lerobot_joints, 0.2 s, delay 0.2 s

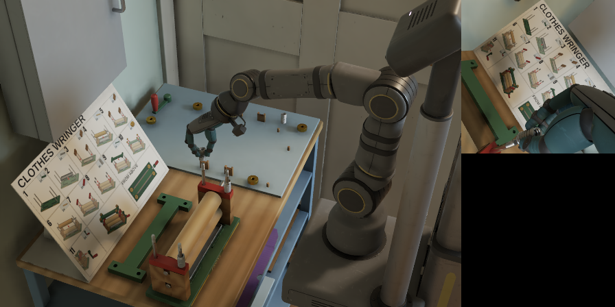R joints 13 -14 7 124 22 36 -33, 435 18 229, 0 0 -100, 97 24 0, 9, tips 13 27 105, 18 48 105, 4 49 106. Torso joints 429. Base. Camera -86 1102 1249, 29 -70 -65, -93 -38 -1
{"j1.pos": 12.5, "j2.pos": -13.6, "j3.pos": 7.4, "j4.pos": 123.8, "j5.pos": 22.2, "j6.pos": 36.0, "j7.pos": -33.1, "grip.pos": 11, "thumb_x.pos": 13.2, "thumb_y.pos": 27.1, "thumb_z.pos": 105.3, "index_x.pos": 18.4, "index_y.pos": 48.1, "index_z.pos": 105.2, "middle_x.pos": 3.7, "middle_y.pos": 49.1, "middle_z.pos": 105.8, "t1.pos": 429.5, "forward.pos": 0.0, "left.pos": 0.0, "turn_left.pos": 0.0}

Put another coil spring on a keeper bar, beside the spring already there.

{"j1.pos": 13.1, "j2.pos": -12.0, "j3.pos": 8.8, "j4.pos": 123.5, "j5.pos": 19.9, "j6.pos": 35.9, "j7.pos": -30.6, "grip.pos": 0, "thumb_x.pos": 13.0, "thumb_y.pos": 34.8, "thumb_z.pos": 103.3, "index_x.pos": 17.9, "index_y.pos": 44.8, "index_z.pos": 104.0, "middle_x.pos": 3.9, "middle_y.pos": 45.8, "middle_z.pos": 104.4, "t1.pos": 429.5, "forward.pos": 0.0, "left.pos": 0.1, "turn_left.pos": 0.0}
